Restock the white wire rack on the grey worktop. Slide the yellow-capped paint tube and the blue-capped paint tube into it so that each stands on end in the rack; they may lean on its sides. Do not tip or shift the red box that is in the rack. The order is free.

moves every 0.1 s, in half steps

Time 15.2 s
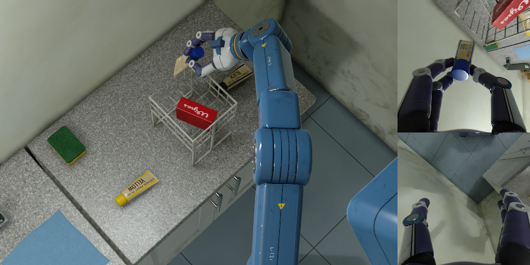C569 R657824412500600500400500502126t500425646i512574647m488574647e655745327 L504817422432570521492521403009t500514643i512478647m488497644e542743329

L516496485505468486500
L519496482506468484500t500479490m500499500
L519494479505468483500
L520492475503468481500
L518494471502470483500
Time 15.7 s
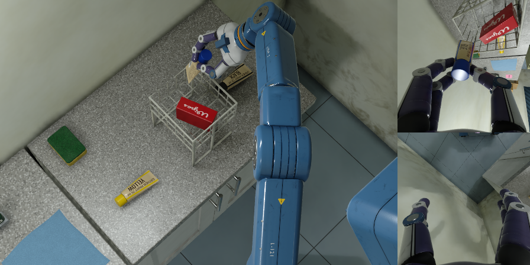C569 R657824412500600500400500502126t500425646i512574647m488574647e655745327 L509816419440580505524524406010t500514644i512478647m488496644e542747332

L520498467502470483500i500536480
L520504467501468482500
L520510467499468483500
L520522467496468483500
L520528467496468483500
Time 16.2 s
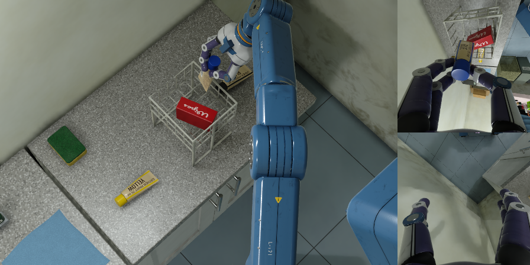C569 R657824412500600500400500502126t500425646i512574647m488574647e655745328 L515816414454589492553520418010t500514644i512478647m488496644e541749333

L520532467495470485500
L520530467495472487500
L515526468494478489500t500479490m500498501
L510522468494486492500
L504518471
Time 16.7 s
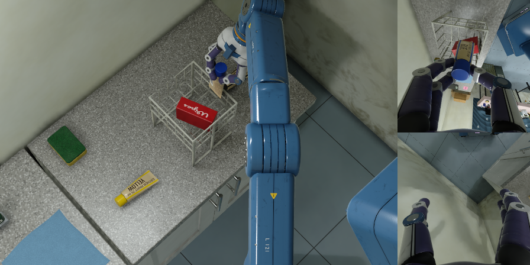C569 R657824412500600500400500502126t500425646i512574647m488574647e655745328 L519820411468593483572513432010t500514644i512478647m488496644e539752335

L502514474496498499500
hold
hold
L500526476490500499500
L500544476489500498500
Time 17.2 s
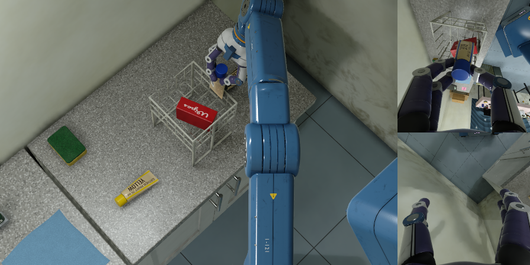C569 R657824412500600500400500502126t500425646i512574647m488574647e655745328 L520821411469593482573512432010t500514644i512478646m488496645e539753336

L500562476487500499500
L502574474487500502500
L503580473487500502500
L503580473490502502500
L503572470492502503500
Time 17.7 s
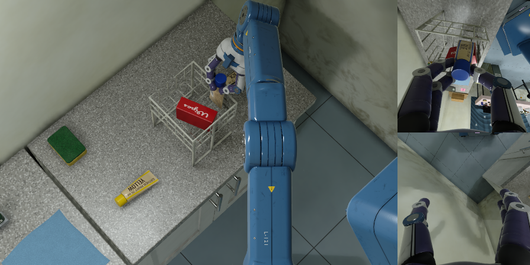C569 R657824412500600500400500502126t500425646i512574647m488574647e655745327 L520836412468592478573509432010t500514644i512478646m488496645e539762341

L501560469
L501546469
L500534470
L500524470
hold
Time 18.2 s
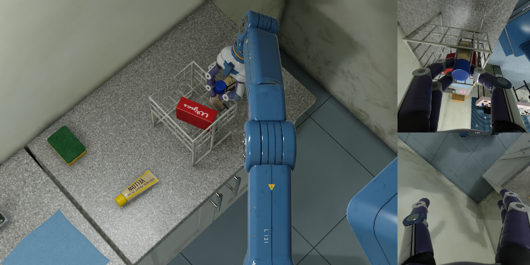C569 R657824412500600500400500502126t500425646i512574647m488574647e655745327 L520844412467592478572509432010t500514644i512478646m488495645e540766342

hold
hold
L500514467492500500500t500489496i500519492
L501516466t500499500i500501500m500500499
Lt500502500i500498500m500498500
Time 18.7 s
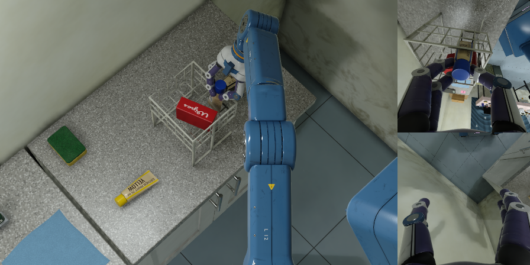C569 R657824412500600500400500502126t500425646i512574647m488574647e655745328 L520844412467592478572509432012t500515644i512476647m488495644e540766342

Lt500504500i500497500m500495500
Lt500512500i500491499m500481501
Lt500517501i500487500m500475502
Lt500512501i500490500m500480502
Li500498500
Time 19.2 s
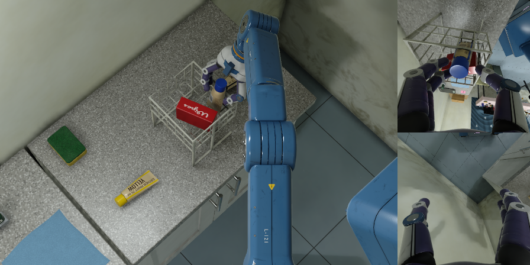C569 R657824412500600500400500502126t500425646i512574647m488574647e655745328 L520844412467592478572509432046t500531645i512464647m488472646e540766342

Li500504500
Li500505500
hold
hold
L498514466
R501488493e500542538 L498506466e501562523
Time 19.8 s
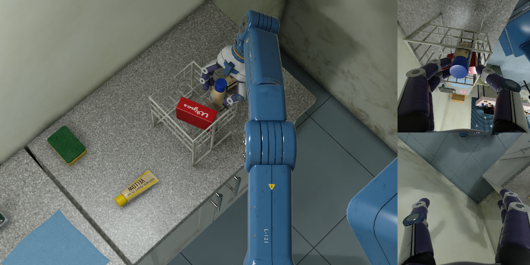C569 R657824412500600500400500502126t500425646i512574647m488574647e655745328 L520844412467592478572509432045t500531645i512469647m488470647e540766342

R500474492e500526538 L500492465e501546523
R500458492e500512538 L501478463e501532523
R500448492e500510538 L500468462490500499500e501526523
R500444492e500506538 L500464462e501524523
R499452489e500508538 L501470460e501524523
